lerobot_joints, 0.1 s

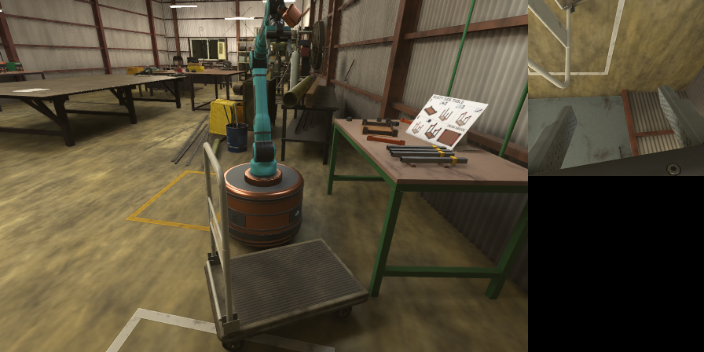R joints 0 -27 99 0 72 0, 471 1 1226, 60 0 -80, 0 100 0, 80. Base. Camera 1740 -273 1214, -90 15 -40, 16 99 1
{"j1.pos": -0.4, "j2.pos": -27.0, "j3.pos": 98.6, "j4.pos": -0.1, "j5.pos": 71.5, "j6.pos": 0.3, "grip.pos": 73, "forward.pos": 0.0, "left.pos": 0.0, "turn_left.pos": 0.0}

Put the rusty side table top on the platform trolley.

{"j1.pos": -0.4, "j2.pos": -27.0, "j3.pos": 98.6, "j4.pos": -0.2, "j5.pos": 71.5, "j6.pos": 0.3, "grip.pos": 73, "forward.pos": 3.4, "left.pos": 8.0, "turn_left.pos": 2.9}
